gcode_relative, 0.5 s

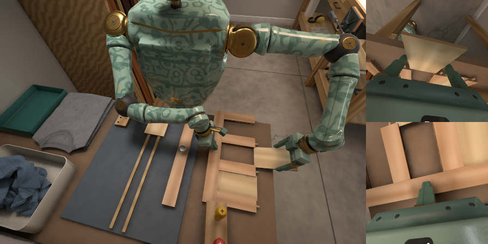R 322 213 835, 0 42 -91, 100 1 0, 0. L 318 477 843, 1 -43 -90, 100 2 0, 98. Base. Camera 742 192 1569, -57 -16 -80, -23 97 -3

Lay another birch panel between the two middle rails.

T1 G91 G1 X0.0 Y0.0 Z0.0 A0.0 B0.0 C0.0 S0.3
T2 G91 G1 X-0.6 Y-3.0 Z-15.3 A-8.6 B0.0 C0.0 S87.8
